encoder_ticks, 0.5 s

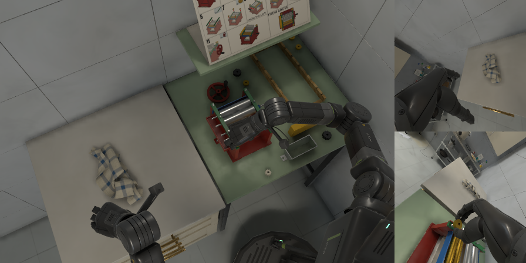R joints 29 59 -18 117 72 -74 -21, 437 -283 162, 19 -11 -98, 60 80 2, 19, tips 15 30 124, 24 64 125, 6 64 125, -10 43 56, -22 42 51. L joints 89 22 -47 76 49 -102 36, 596 152 387, 0 0 -100, -100 0 0, 96, tips 15 12 123, 21 -106 124, 4 -106 125, -13 -107 122, -28 -104 102. Torso joints 381. Base. Camera 310 200 1329, 22 -36 -91, -89 -45 -3
2373,2720,1842,3384,2865,1210,1807,19,15,30,124,24,64,125,6,64,125,-10,43,56,-22,42,51,3063,2294,1509,2908,2602,883,2454,96,15,12,123,21,-106,124,4,-106,125,-13,-107,122,-28,-104,102,381,0,0,2048

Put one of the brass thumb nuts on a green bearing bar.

2359,2724,1842,3395,2847,1224,1808,4,16,43,120,22,55,123,6,59,123,-10,43,56,-21,41,52,3063,2294,1509,2908,2602,883,2455,96,15,12,123,21,-106,124,4,-106,125,-13,-107,122,-28,-104,102,381,0,0,2048
